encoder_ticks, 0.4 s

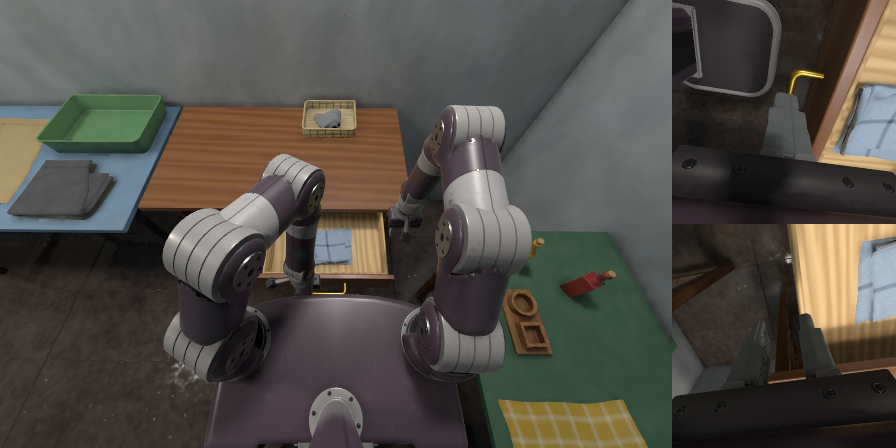R joints 3 41 26 101 0 12 -3, 414 -206 873, 0 0 -100, 0 100 0, 32. L joints -29 33 59 104 2 -16 -64, 239 93 802, 0 1 -100, 100 -1 0, 0. Torso joints 781. Base. Head 0 60. Camera 9 -1 1640, 49 0 -87, 0 -100 0
2079,2515,2341,3201,2053,2184,2011,32,1718,2427,2721,3228,2074,1864,1323,0,781,0,0,2048,2048,2733

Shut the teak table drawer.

2078,2516,2340,3199,2054,2185,2010,32,1541,2556,2714,3102,2041,1866,1532,0,781,0,0,2048,2047,2732
